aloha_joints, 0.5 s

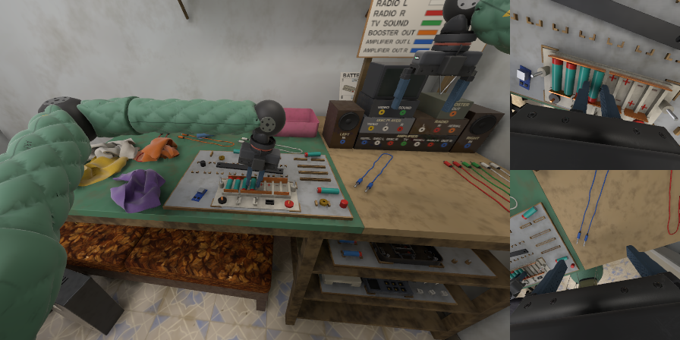R joints 100 52 -70 102 -78 115 -126, 727 -307 1087, 0 0 -100, 0 -100 0, 110. L joints 98 41 -90 125 97 -101 90, 598 117 863, -2 18 -98, 12 -98 -18, 21. Torso joints 455. Base. Camera 148 17 1231, 80 17 -57, 21 -98 0
[1.709, 0.722, -1.578, 2.174, 1.694, -1.763, 1.579, 0.19, 1.745, 0.904, -1.224, 1.778, -1.354, 2.013, -2.200, 1.00, 0.455, 0.000, 0.000, 0.000]

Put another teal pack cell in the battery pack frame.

[1.716, 0.707, -1.517, 2.048, 1.714, -1.787, 1.128, 0.24, 1.745, 0.903, -1.224, 1.777, -1.355, 2.013, -2.201, 1.00, 0.455, 0.000, 0.000, 0.000]
